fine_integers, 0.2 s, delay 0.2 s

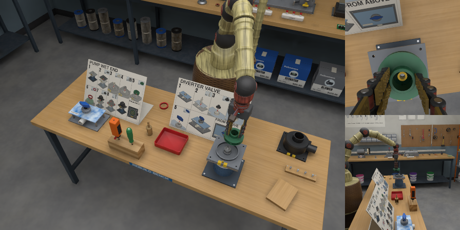R 680 -4 273, -1 0 -100, 49 87 -1, 42. Base. Camera 1516 -243 1259, -69 -4 -72, -4 100 -2
68017,-417,27284,-7903,-30298,92,4193,0,0,0

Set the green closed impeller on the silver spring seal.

70416,-2767,23953,-5086,-31013,45,3092,-1,1,1
